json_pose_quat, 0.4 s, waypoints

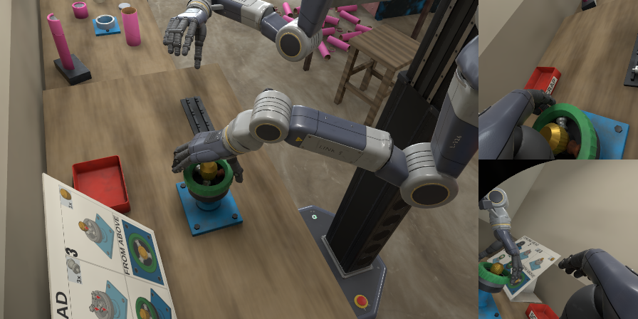R 390 -291 213, 31 69 -65, 43 51 74, 96, tips 15 -12 123, 21 106 124, 4 106 125, -13 107 122, -28 104 102. L 423 -10 121, 0 0 -100, -78 62 0, 96, tips 15 19 120, 21 -112 120, 4 -112 122, -12 -113 119, -28 -108 100. Base. Camera 578 496 761, -26 -61 -75, -94 33 6
{"right": {"position": [0.390, -0.291, 0.213], "rotation": [0.049, 0.272, 0.868, 0.413], "gripper": 0.096, "thumb": [0.015, -0.012, 0.123], "index": [0.021, 0.106, 0.124], "middle": [0.004, 0.106, 0.125], "ring": [-0.013, 0.107, 0.122], "little": [-0.028, 0.104, 0.102]}, "left": {"position": [0.423, -0.010, 0.121], "rotation": [0.001, -0.435, 0.900, 0.000], "gripper": 0.096, "thumb": [0.015, 0.019, 0.120], "index": [0.021, -0.112, 0.120], "middle": [0.004, -0.112, 0.122], "ring": [-0.012, -0.113, 0.119], "little": [-0.028, -0.108, 0.100]}, "base": [0.000, 0.000, 0.000]}

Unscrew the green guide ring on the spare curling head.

{"left": {"position": [0.423, -0.007, 0.121], "rotation": [-0.001, -0.044, 0.999, -0.001], "thumb": [0.015, 0.018, 0.120], "middle": [0.004, -0.111, 0.123], "ring": [-0.012, -0.113, 0.118], "little": [-0.028, -0.110, 0.098]}}
